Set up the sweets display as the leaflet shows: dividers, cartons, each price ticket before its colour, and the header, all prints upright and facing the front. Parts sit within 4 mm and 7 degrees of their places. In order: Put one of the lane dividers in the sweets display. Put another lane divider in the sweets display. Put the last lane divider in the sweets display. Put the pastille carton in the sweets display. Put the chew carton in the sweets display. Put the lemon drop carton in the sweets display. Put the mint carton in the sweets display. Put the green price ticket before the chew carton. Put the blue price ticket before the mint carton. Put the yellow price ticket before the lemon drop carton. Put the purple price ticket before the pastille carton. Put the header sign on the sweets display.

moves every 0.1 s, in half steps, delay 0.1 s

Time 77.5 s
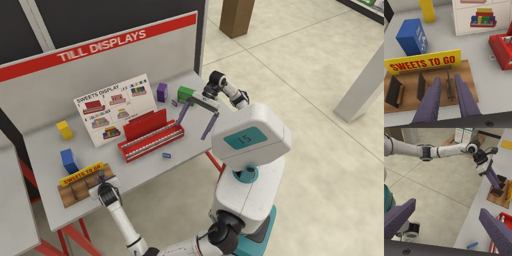C553 R512735415457562435418504557128e579751487 L404796387458564564583500555028e478781291

L494516508
L491528516500502500500
L487538520
L488538519
L489532514
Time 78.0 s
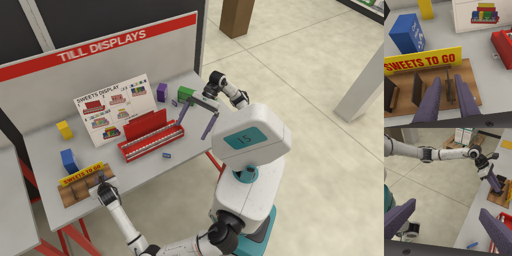C553 R512735415457563435418504557128e579751487 L402804391458564564584500554028e478783295

L493524512
L495516506
hold
hold
L500500500500500500472
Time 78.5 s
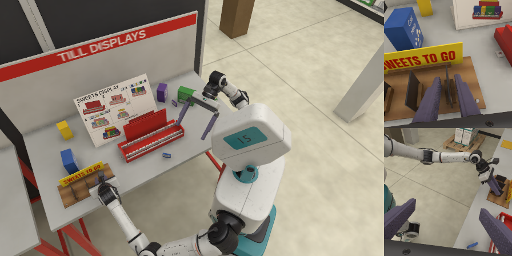C553 R512735415457562435418504557128e579751487 L400808392458564564584500555028e478784296

hold
hold
hold
hold
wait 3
R504502518500510500472 L500488500
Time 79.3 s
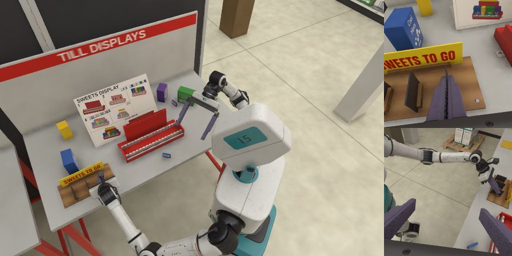C553 R512735415457562435418504557128e579751487 L400808392458564564584500554003e478784296

R511504538499520502500 L500476500
R519506554499528502500 L503460502
R521506566500534503500 L508450509
R520508570500536503500 L529450532
R520508573499536502500 L553460555498500499500
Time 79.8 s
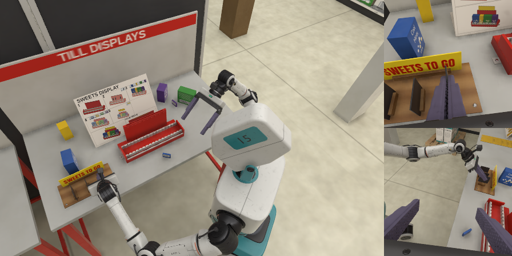C553 R516736426444561445432503573103e595751490 L401800393458564564584500555003e477781297

R522508574499538502500 L567468568497500498500e497500543
R523508573500538500500 L571472569497500498500
R522508570502534501500 L569476568497500498500
R522508567502534501500e646402430 L565484567
R524506568502536501500 L568488569498500499500
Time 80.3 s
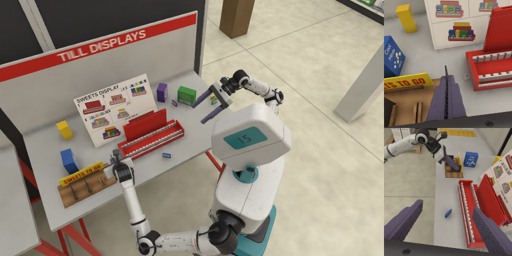C553 R522738448426560470464502593100e638735479 L421790413459567562584500555003e476780311

R523504575500536503500 L571494572497500498500
R525508577500538503500 L573498573
R526508575500538503500 L573498573497500498500
R526508575503538502500 L573500573
R528508576502536501500 L573500576497502498500
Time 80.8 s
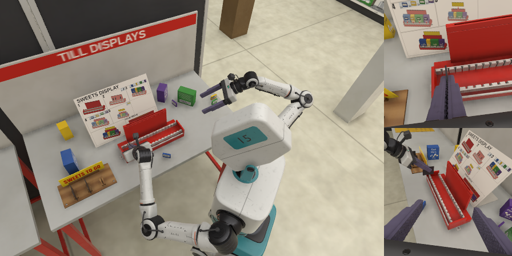C553 R528740467419558496496501600100e654726465 L439789430460569561584500555003e478779325

R525508564502532501500 L574500574
R520504550502526501500 L573500573498500499500e517474563
R511502528502514501500 L573500573498500499500e511458558
L573500573497500498500e514450558
L573502573e520446560
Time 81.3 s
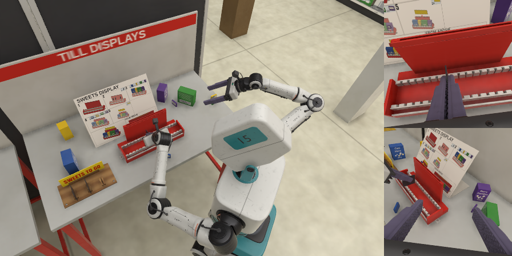C553 R534741482420557518521500598100e660721455 L459789451461571559584500555003e483772343

L574502571498502496500e523436560
L568506566e526438555
L559514557e531456549
L538522536500500500500e524480531
L513526512
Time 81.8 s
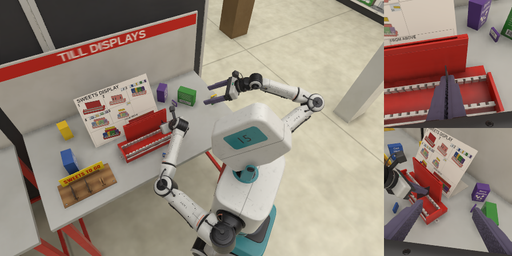C553 R534742482420557518522500598100e660721455 L480792471463573557584500555003e492756360

L502518501
hold
L500500500
hold
hold
L500504500
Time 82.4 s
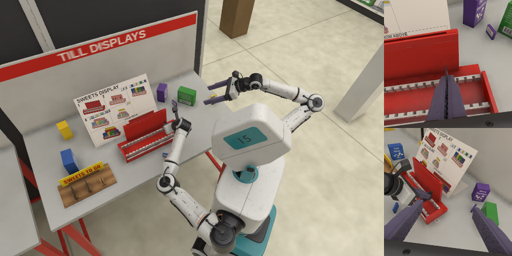C553 R534742482420557518522500598100e660721455 L480795472463573557584500555003e492757360

L500510500
L501512498
L501510498
L500508500
L499506502
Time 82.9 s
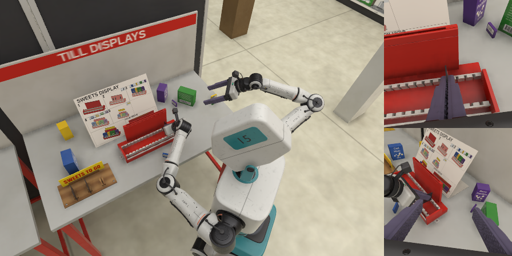C553 R534742482420557518522500598100e660721455 L480797472463573557584500555003e492759360

L498506503503500502500
L500506500508500506500e489508484
L500504497514500508500e480504477
L501506498514500508500
L501508498508500506500e490502487
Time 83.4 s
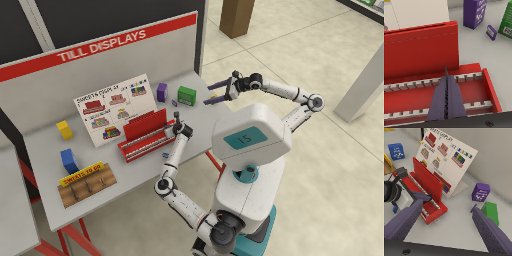C553 R534742482420557518521500598100e660721455 L481799471459566563584500555003e489760356

L500510500
L500510500
L500512500
L500512500
L500508500
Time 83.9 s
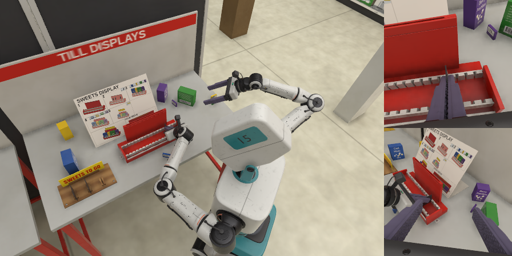C553 R534742482420557518522500598100e660721455 L481802471458565564584500555003e489761356

hold
hold
L500502500500500500515
hold
hold
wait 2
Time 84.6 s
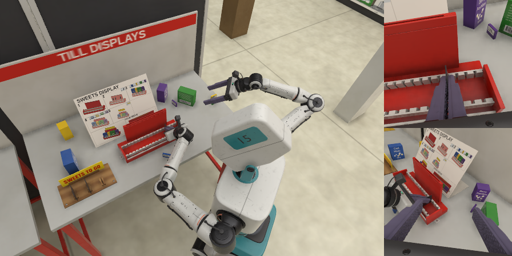C553 R534742482420557518522500598100e660721455 L481802471458565564584500555013e489761356

hold
hold
hold
hold
L504490495
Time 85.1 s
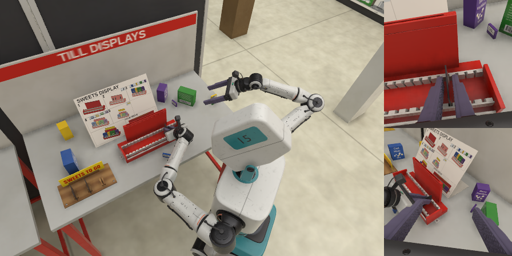C553 R534742482420557518522500598100e660721455 L481802471458564564584500555018e489761356

L508478489
L513458480
L511444468
L485454451
L452472434500500500511
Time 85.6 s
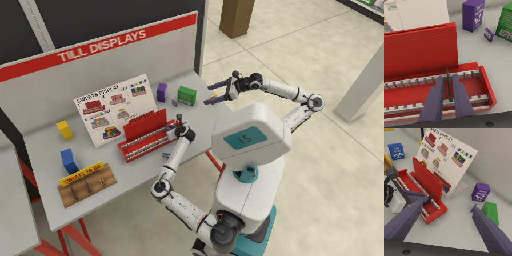C553 R534742482420557518521500598100e660721455 L483792465458564564584500554018e483757350

L433488427
L424498425
L422502424
L422502424
L421502425
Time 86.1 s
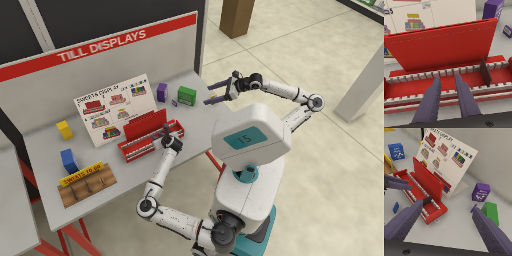C553 R534742482420557518521500598100e660721455 L463790445458564564584500554029e471758327

L421500425
L421500425e486492416
L423502426e490490420
L421500425
L422500424
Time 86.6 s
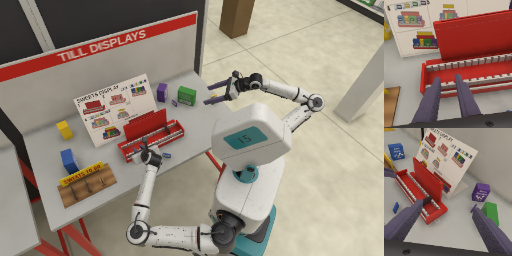C553 R534742482420557518521500598100e660721455 L441790424458564564584500554029e468757304

L422500424
L421500425
L421502425
L424502425
L424500425
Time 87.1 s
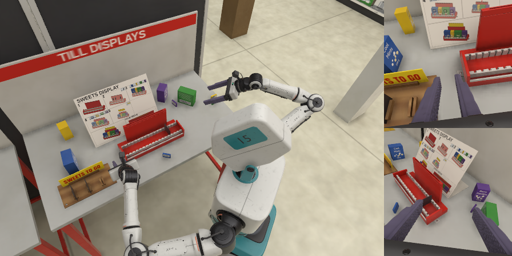C553 R534742482420557518521500598100e660721455 L419790403458564564584500554029e470756287

L422500424e509488462
L421500425500500500500
L423502426
L428512430
L435520441
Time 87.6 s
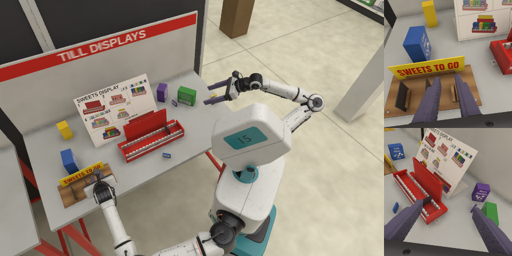C553 R534742482420557518521500598100e660721455 L397791382458564564584500554029e472755279

L459526471
L482530501
L494520511
hold
hold
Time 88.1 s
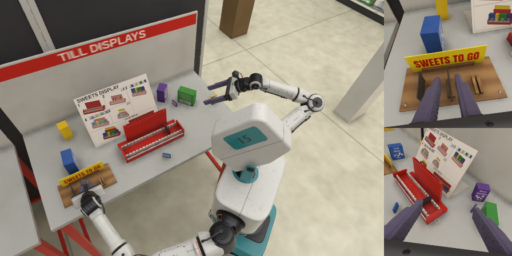C553 R534742482420557518522500598100e660721455 L389796377458564564584500554029e472758281

hold
L496508505
L493520510
L491532516
L488538519
